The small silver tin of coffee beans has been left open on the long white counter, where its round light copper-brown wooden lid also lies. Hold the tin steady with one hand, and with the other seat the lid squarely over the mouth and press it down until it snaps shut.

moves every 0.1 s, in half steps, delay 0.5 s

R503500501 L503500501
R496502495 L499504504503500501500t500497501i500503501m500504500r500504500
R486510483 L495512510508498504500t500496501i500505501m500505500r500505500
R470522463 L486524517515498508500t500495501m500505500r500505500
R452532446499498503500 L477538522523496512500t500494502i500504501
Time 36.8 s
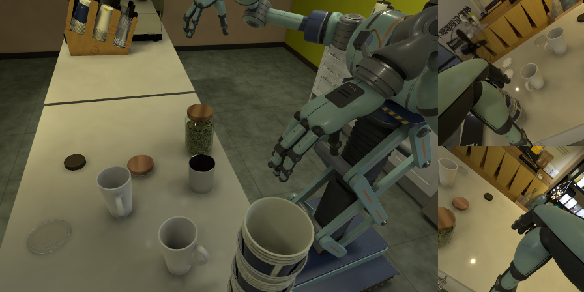C539 R500569470500600500407500464096t515488623i521606624m504606625r487607622e550568542 L544573335500600500593500537096t515512623i521394624m504394625r487393622e633567313

R442540434 L472548525528496514500t500484503i500509502m500505501
R440544429499498503500 L471552528530496516500t499500500i500501500m500501500
R443544426499498503500 L470552530530496516500t500504499i500498499
R445544423497496505500 L470552532530494516500
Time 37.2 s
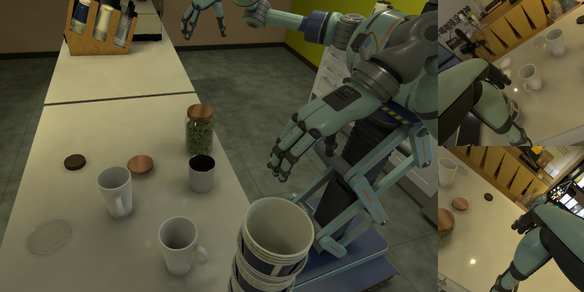C539 R498570468500600500407500464096t515488623i521606624m504606625r487607622e549569540 L543575337498600503592500538095t515509624i521399625m504398625r488398622e633568313

R446546421 L470554532531494518500
R448548420497498505500 L470556532531496518500i500499500
R452548419 L470554530530496516500
R457550417499498503500 L470554532530496516500
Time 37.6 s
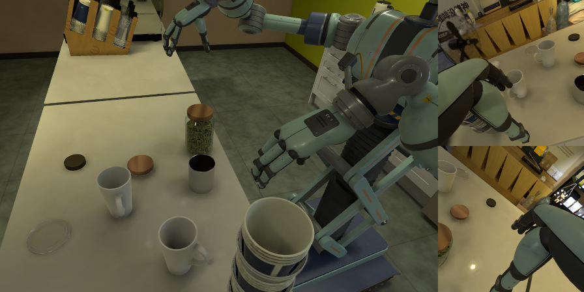C539 R485579454499600500407499463096t515488623i521606624m504606625r487607622e544571530 L536585342488597523591501541084t515501626i521404626m504401626r488399622e635576313

R464552417499498503500 L472554532530494516500
R467554416497498505500 L472556532531494518500
R476558415497498505500 L470556532531496518500e489556526
R482562416 L471556534530496516500
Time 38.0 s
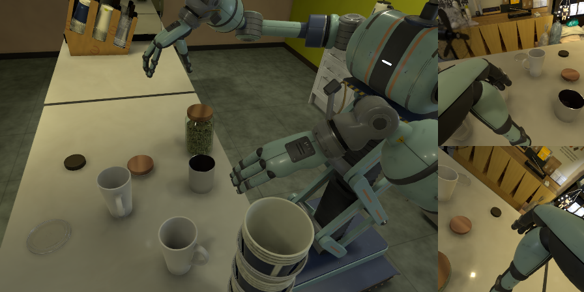C539 R473589438497600499408497461096t515488623i521606624m504606625r487607622e540574515 L529597350476587542590503544091t515506625i521400625m504400625r488399622e637587314

R490568421499498503500 L472556532530494516500
R498574427497496503500 L473558536530494516500
R506576444 L477554532528494514500
R509574462497498505500 L480546531525496513500
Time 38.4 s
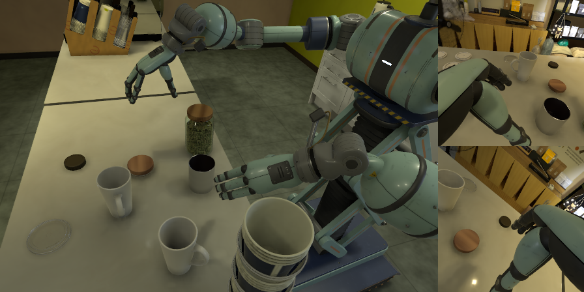C539 R464601420496600498409496459096t515488623i521606624m504606625r487607622e539575497 L522608357465573559588503548091t515506625i521400626m504400625r488399622e638598317

R509560481 L486536523520496511500
R508546491 L491526519515498508500
R508524500 L495514512508498506500
R509508503
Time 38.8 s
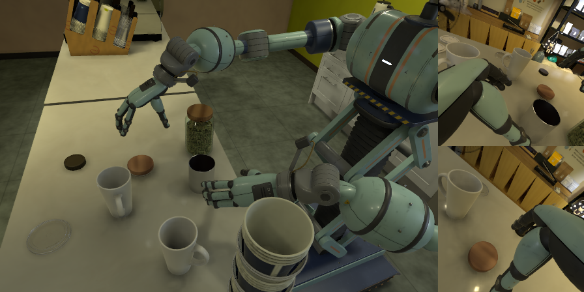C539 R461616403495600498410494457096t515488623i521606624m504606625r487607622e541578480 L515620364456554572586501552091t515506625i521400626m504400625r488399622e639610322

hold
hold
hold
hold
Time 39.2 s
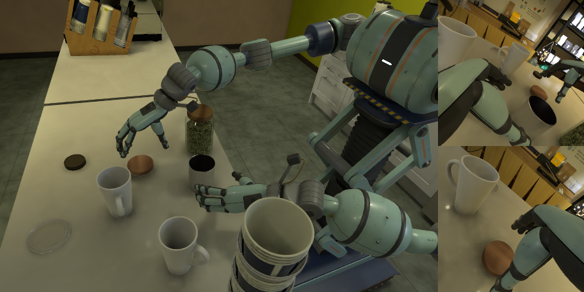C539 R461628399493600497410493457096t515488623i521606624m504606625r487607622e544584474 L512627369452541577585500553091t515506625i521400626m504400625r488399622e638619328

L506498505
R512494505 L506496506
L506496506
hold
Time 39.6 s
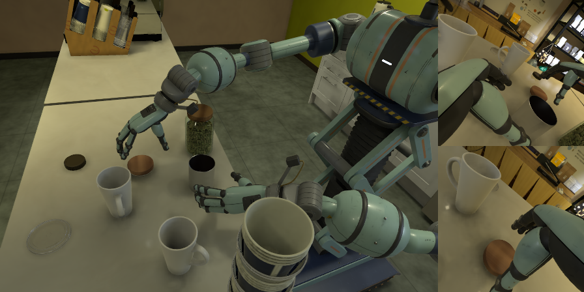C539 R461629399493600497410492457096t515488623i521606624m504606625r487607622e544584474 L512627369451541577584500554091t515506625i521400626m504400625r488399622e638620329

hold
hold
hold
hold
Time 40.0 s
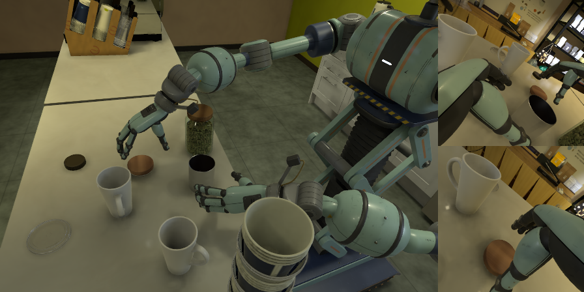C539 R461628399493600497410492457096t515488623i521606624m504606625r487607622e544584474 L512627369451541577584500554091t515506625i521400626m504400625r488399622e639620329

Re508486470
Re504474472
Re504472474
R508494506500500500500e506474471
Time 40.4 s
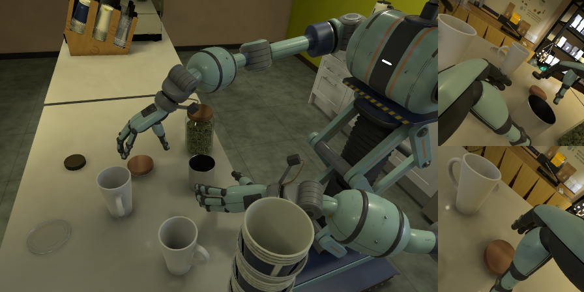C539 R461628399493600497410492457096t515488623i521606624m504606625r487607622e544584474 L512627369451541577584500554091t515506625i521400626m504400625r488399622e639620329

Re507478469
Re509480468
Re511482467
Re510484463
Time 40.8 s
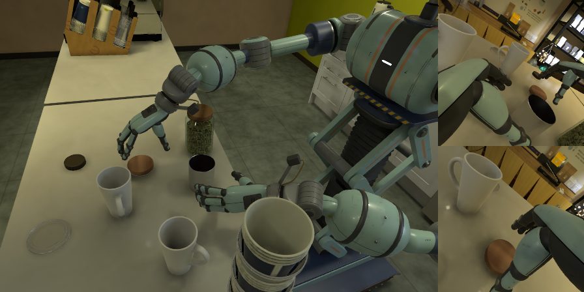C539 R462629398493600497410493457096t515488623i521606624m504606625r487607622e543582475 L512627369451541577584500554091t515506625i521400626m504400625r488399622e639620329

R510496505e507488462
Re511492467
Re511494463 Le483496505
hold
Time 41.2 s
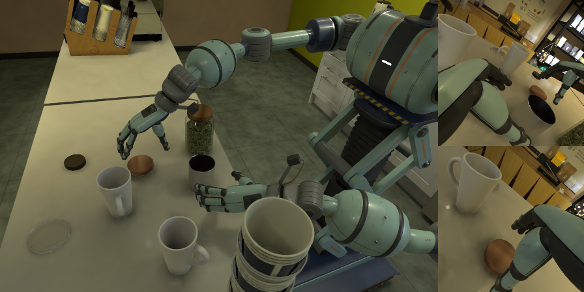C539 R461628399493600497410493457096t515488623i521606624m504606625r487607622e542576476 L512627369451541577584500554091t515506625i521400626m504400625r488399622e639620329

hold
hold
hold
R506514506 L494506514t500498500i500503500m500503500r500504500
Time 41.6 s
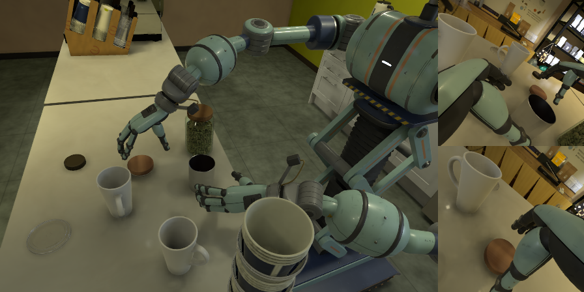C539 R461629399493600497410493457096t515488623i521606624m504606625r487607622e542570475 L512627369451541577584500554091t515506625i521400626m504400625r488399622e638621329

R504532507 L486516528t500499500i500501500m500501500r500505500
R504546505 L474526544t500495501i500503501m500502500
R504548505500500500500 L466532552t500499500i500502500m500502500
R508540506 L467530554i500501500m500501500
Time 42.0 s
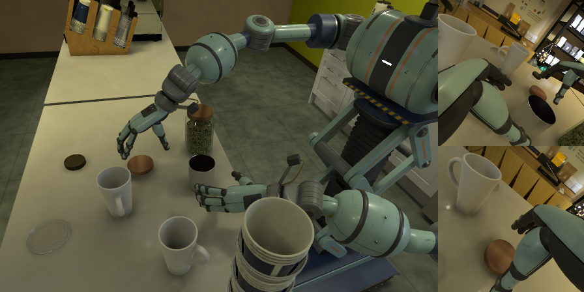C539 R461628398493600497410493457096t515488623i521606624m504606625r487607622e542568475 L512627369451541577584500554091t515506625i521400626m504400625r488399622e639620329

R511526507t500502501i500499501m500498500r500498500 L473524548t500496500i500502500m500501500r500503500
R513508508t500505501i500495501m500495500r500495500 L482516537t500500499i500500499m500503500
Rt500504501i500495501m500495500r500495500 L489510526t500498499i500503499m500505500r500505500
Rt500504501i500494501m500495500r500495500 Lt500498499i500503499m500505500r500505500
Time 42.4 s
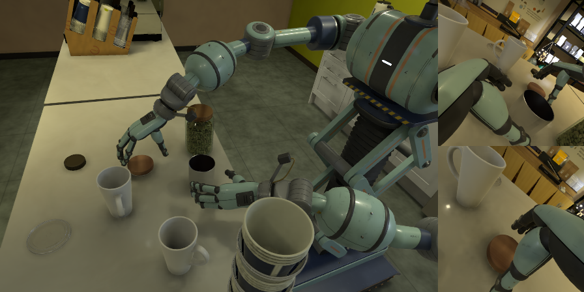C539 R460636399494600497410493457096t515488623i521606624m504606625r487607622e543572472 L508631375451541577584500554085t515503625i521403626m504402625r488404622e635623333

Rt500506500i500494500m500495500r500495500 Lt500495500i500506500m500505500r500505500
Rm500495500r500495500 Lt500494500i500507500m500505500r500505500
Rt500504500i500496500m500495500r500495500 L503498503t500494500i500507500m500505500r500505500
Rt500505500i500495500m500495500r500495500 Lt500495500i500506500m500505500r500505500
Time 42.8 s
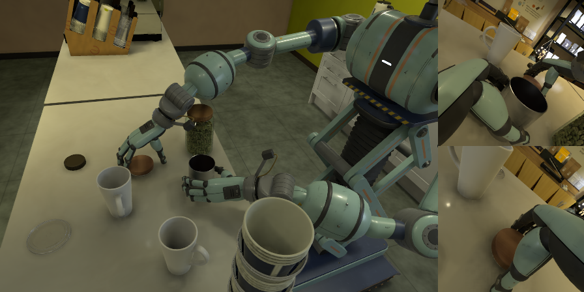C539 R459641399494600497410493457095t515492624i521602625m504603625r488603622e544577469 L502636384451541577584500554081t515501625i521405625m504405625r488407622e628627341

Rt500505500i500495500m500495500r500495500 Lt500499500i500506500m500505500r500505500
Rt500505500i500495500m500495500r500495500 L505500503t500496500i500502500m500501500
Rt500505500i500495500m500495500r500495500 L505502503t500489500i500503500r500501500
Rt500505500i500495500m500495500r500495500 Lt500483500i500505500m500501500
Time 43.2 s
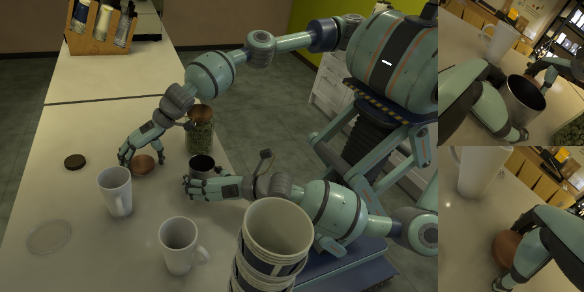C539 R459641399494600497410493457083t515498624i521595625m504597625r488597622e544577469 L501637384451541577584500554069t515496624i521413625m504412625r488413621e628628343

Rt500499500i500501500m500499500r500495500 Li500506500m500502500r500501500
Rt500505500i500498500r500496500 Lt499485499i500508500m500505499
Rt500511500i500495500m500498500
R514492506t500518500i500490500m500496500
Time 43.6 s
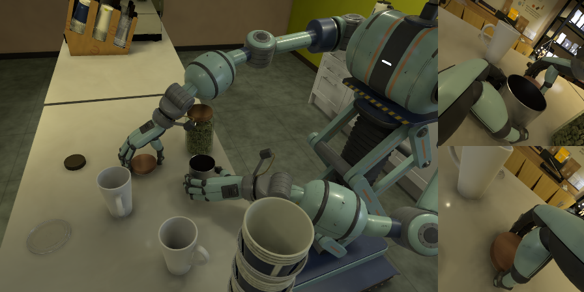C539 R459641399494600497410493457071t515503624i521589625m504590625r488590622e544577469 L501637385451541577584500554066t516496624i521416625m504414625r488417622e627628343

R516478505t501531497i499483499m500490499
R518458505499498503500t503544491i499474497m500486498
R524436503498496507500m500485498r500493499
R532420501496496508500t503544489i499471496m501483497
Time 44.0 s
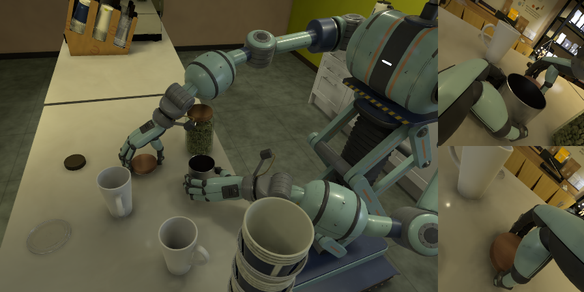C539 R459641399494600497410493457069t515504624i521588625m504589625r488584622e544577469 L501637385451541577584500554063t516493624i521415625m504414625r488416622e628628343

R550418491496496508500e496444520
R568422483496496508500r501494500e497446516
R585436476496494508500e500456515
R594454473496494508500e502468508
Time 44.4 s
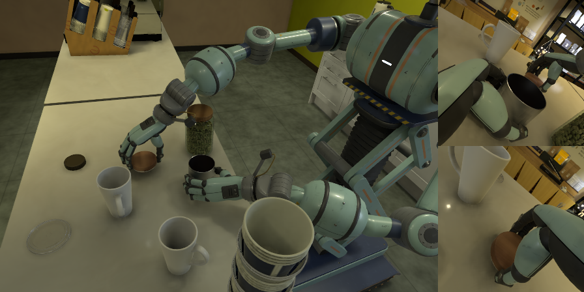C539 R460637398493600496410492456065t515508625i521588625m503589625r488584622e544575471 L501637384451541577584500554063t516493624i521416625m504414625r488416622e628628343

R600472471496496508500
R602484470496496508500 L503500503
R598496472497496505500
R583502476497496505500
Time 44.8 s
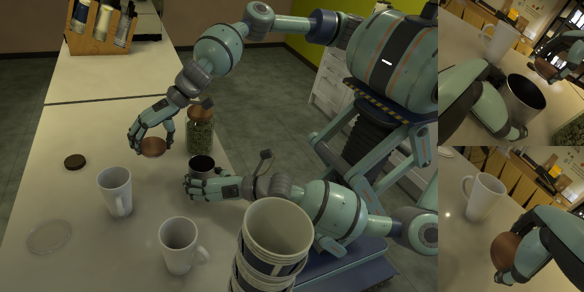C539 R470620395487599493413485454065t516508625i521587625m504589625r487582621e541560480 L501637384451541577584500554063t516493624i521416625m504414625r488416622e628628343

R563510480497496503500
R541514489499496503500
R524512495
Rt501544489m501484498r500494499
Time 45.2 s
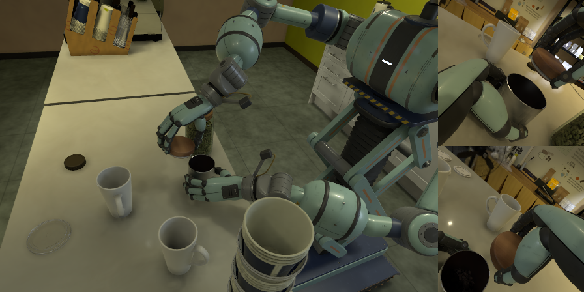C539 R490615388481598489415478451065t516508625i521587625m504589625r488582622e542551485 L501637384451541577584500554063t516493624i521416625m504414625r488416622e628628343

hold
hold
hold
hold
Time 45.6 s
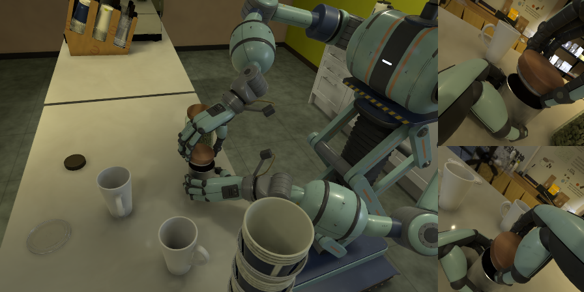C539 R501617384478597487417475450065t516508625i521587625m504589625r488582622e542550483 L501637384451541577584500554063t516493624i521416625m504414625r488416622e628628343

R501498504
hold
hold
R503500501
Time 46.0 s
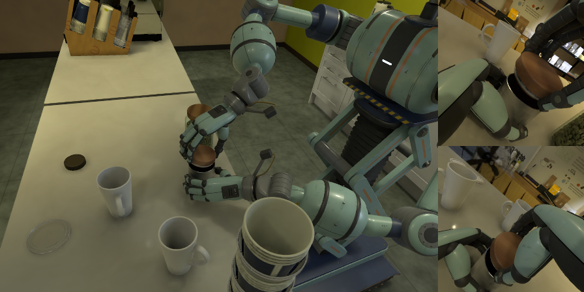C539 R501617384479597487417475449065t516508625i521587625m504588625r487582621e542551483 L501637384451541577584500554063t516493624i521416625m504414625r488416622e628628343

Rt500544489i499472496r501494500
Rt499543490i499473497
R504508501t499539492i499475497m501486498r501495500
R506518500t500537492i499477497m501487498
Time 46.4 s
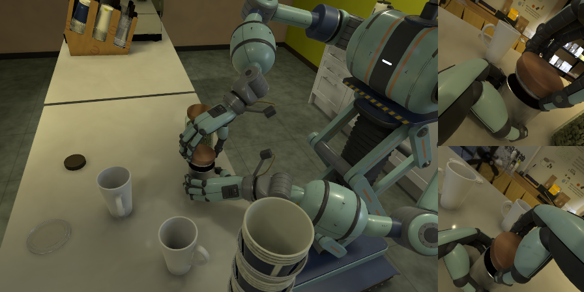C539 R501617384479597487417475449065t516508625i521587625m504588625r487582621e542551483 L501637385451541577584500554063t516493624i521416625m504414625r488416622e628628343

R509518501501500497500t501535494i499479498
R510510505504500492500t501534494m501488499r501495500
R508506506506496492500i499480498
R506508505506490492500t501533495
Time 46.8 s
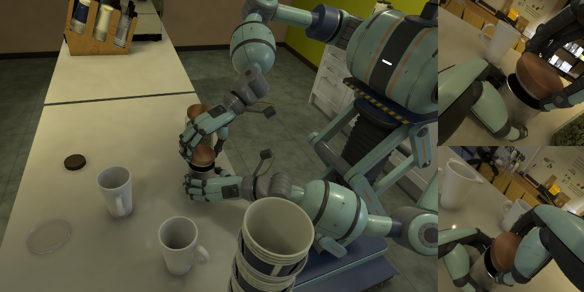C539 R501618384479597487417475449065t514507625i521587625m504588625r487582622e542551483 L501637384451541577584500554063t516493624i521416625m504414625r488416622e628628343

R504508505503478495500
R504508505501468497500t501531495i499480498r500495499
R506508506501462497500
R507508508501460497500 Lt497485500i499507500m500503501
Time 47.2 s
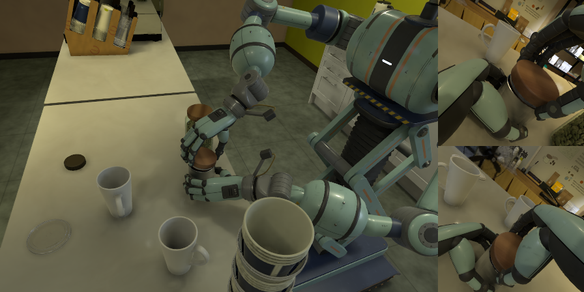C539 R502620384482598489417479449065t514507624i521587625m504589625r488583622e542552483 L501637385451541577584500554063t516493624i522416625m504414625r488416622e628628343

R507506508499466498500
R506506506499472498500
R506508505499492498500
R507504502500516500500
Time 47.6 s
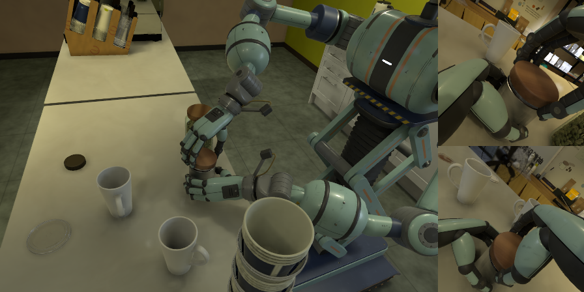C539 R502621385486598488426482435065t515508624i521587625m504589625r487582621e541552485 L501637385450541577584500554063t516494624i521416625m504415625r488416622e628628343

R507502502503530497500
R506504500506532494500
R502506499510516491500t505530496r501495500 Lt499484499m500503499r501502500
R500506500513496490500
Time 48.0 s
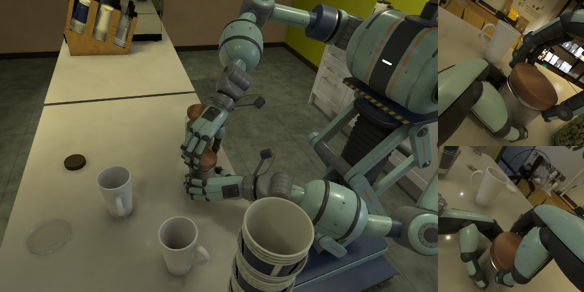C539 R502621385490598486442482421065t515508624i521587625m504589625r487583621e541552489 L501637385450541577584500554064t515494624i521417625m504415626r488416622e628628343

R500506500510492491500t509531496i498481498
R499504498
R502504499
R504504501500504500500 Lt501485499r500502500
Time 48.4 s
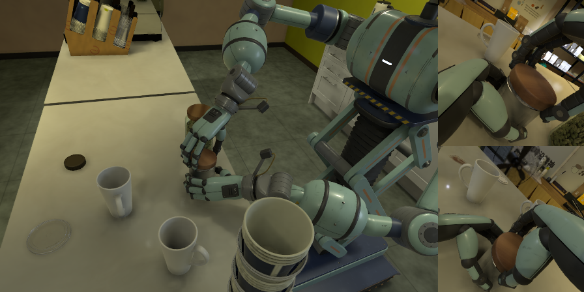C539 R503622385490599490428486432065t509507624i522586625m505589625r487584621e541552486 L501637385451540577585500553064t514494624i521417626m505414626r488416622e627628343

hold
Rt507532496m500489499
Rt508534495i498480498m500488498
R503510501t508539493i498477498m500486498r500495500
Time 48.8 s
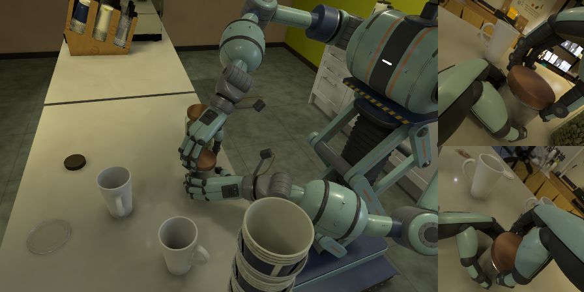C539 R502622385495600495431493428065t513507624i522586625m504588625r488583622e542552483 L501637385451541577585500553063t515493624i521416626m505414626r488416622e627627343

R504518501t508540492
R505524503r500495499e500522481
R505530503t508540492i498477497r500495499
R503530503t509540492
R503532503t504540492i499477497m500487498 Lt502485500i499508499m500505499
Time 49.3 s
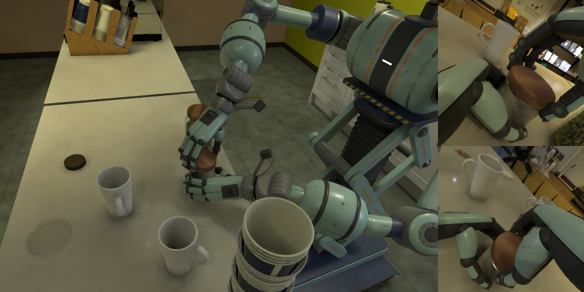C539 R502622384495600494430492429065t513507624i522586625m504588625r488583622e542552483 L501637385451541577585500553063t515493624i521416626m505414626r488416622e627627342

R503534503
R505532503503502497500
hold
hold
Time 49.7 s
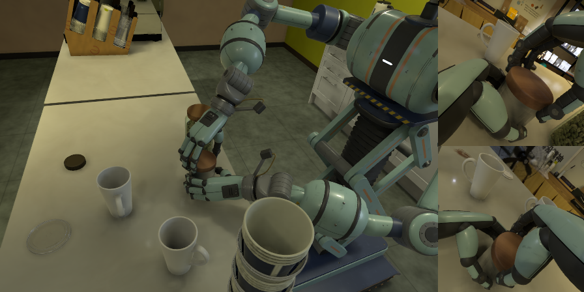C539 R502623384494600494431491429065t514507624i521586625m504588625r487582621e542552483 L502637385451541577585500553063t515493624i521416626m505413626r488415622e627627342

R505518503t505537494i499480498m500489499
R505508503t503525498i499487500m500492500r500497500 Lt502489500i499507500m500504500r500502500
R505506503t501509500i500495500m500497500r500499500 Lt501496500i500502500m500501500r500501500
Rt501500500i500499500m500499500r501500500 Lt499500500i500499500m500499500r500499500
Rt501500500i499500500m500500499r500501500 Lt499500500
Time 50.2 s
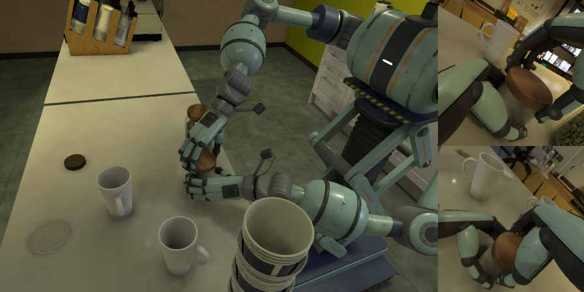C539 R502624384494600494430491429064t513507624i522585625m504588625r487582621e542552483 L502637385451541577585500553063t515493624i521416625m505413626r488415622e627627342

Rt501500500i499500500m500501500 Lt499500500i500499500m500499500r500498500
Rt501500500i500501500r500501500 Li500498500m500498500r500498500
Rt500497500i500502500m500502500r500503500 Lt500502500i500497500m500496500r500496500
Rt501493500i500506500m500506500r500509500 Lt500504500i500494500m500495500r500494500
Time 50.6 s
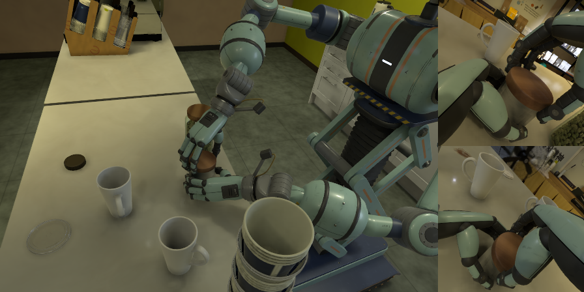C539 R502624384494600494430492429066t512506624i522586625m504589625r487583621e542552483 L501637385451541577585500553064t515494624i521416625m505414626r488415622e627627342

Ri500506500m500507500r500510500 Lm500497500
Rt502497500i499503500m500504500 Lt500502500
R505494503i499501500 L504496501r499498500
R505480503t501497500i500503500m500503500r500504500 L512490492t500503500i500496500m499496500r499495500
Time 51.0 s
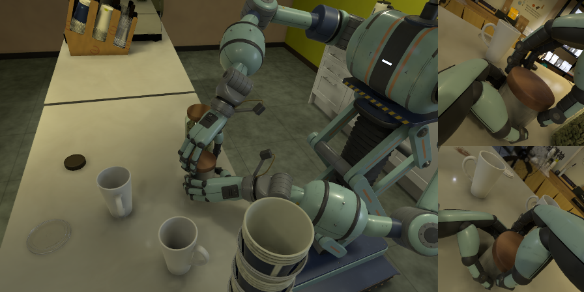C539 R502625384495600495430493429069t513505624i522588625m504591625r487584621e542552483 L501637385451541577584500554068t515496624i521414625m505412626r488414622e628628343

R505462503t501495500i500506500m500505500r500506500 L523482478t500506500i500492500m499492500r500492500e500476473
R505436503m500503500 L535472458t500506501e514470458
R508418506i500502500 L545460444
R511412507 L554454437t500501500
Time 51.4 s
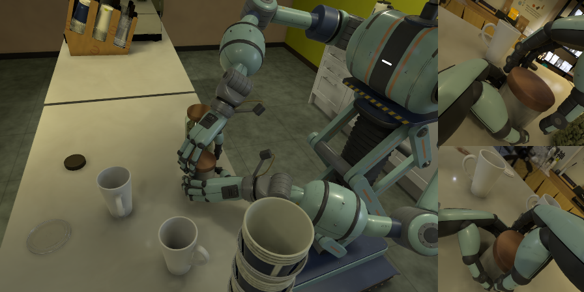C539 R502625384495600495430493429082t514499624i522594625m504597625r487594621e542552483 L501637384451541577584500554076t515499624i521408625m505408626r488408622e628628343

R511422509 L554452439
R509440508 L550452447
R508460506 L543456455
R508480504 L532468469
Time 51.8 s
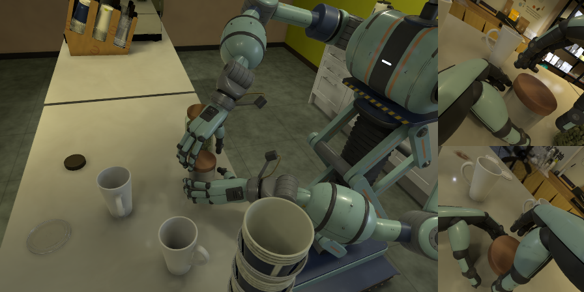C539 R502618385495600495430493429091t515494624i521600625m504601625r487600621e543548484 L504634379450541577584500554090t515506624i521401625m504401626r488400622e631625337

L523476478
L514488491
L506494500
hold
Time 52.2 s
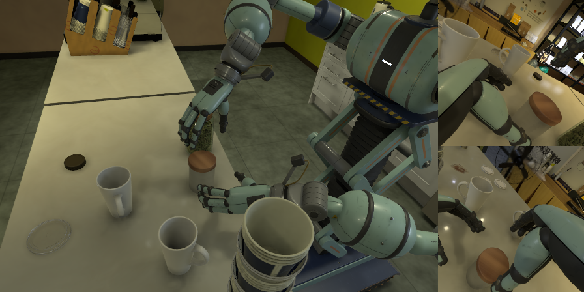C539 R504602386495600495430493429091t515494624i521600625m504601625r487600621e544541487 L515625366450541577584500554091t515506624i521400625m504400626r488400622e641618326

hold
hold
hold
hold
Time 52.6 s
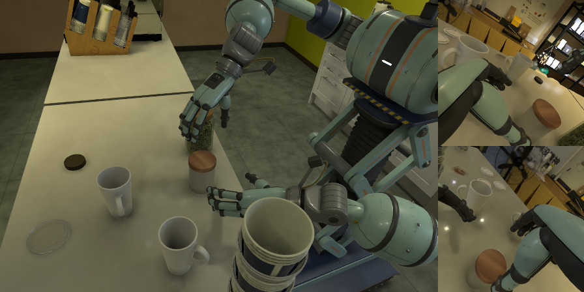C539 R504599386495600495430493429091t515494624i521600625m504601625r487600621e545539487 L519620361451541577584500554091t515507624i521400625m504400626r488400622e646614322

hold
hold
hold
hold
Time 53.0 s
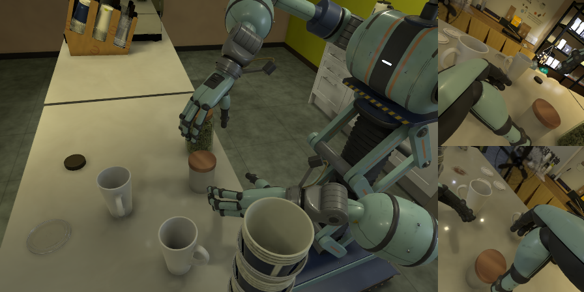C539 R504599386495600495430493429091t515494624i521600625m504601625r487600621e545540487 L519620361451541577584500554091t515507624i521400625m504400626r488400622e646614322

hold
hold
hold
hold
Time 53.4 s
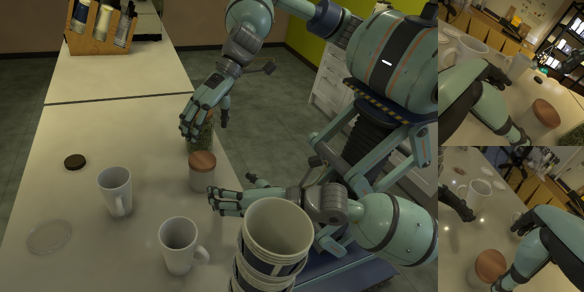C539 R504599386495600495430493429091t515494624i521600625m504601625r487600621e545540487 L519620361451541577584500554091t515507624i521400625m504400626r488400622e646614322

done
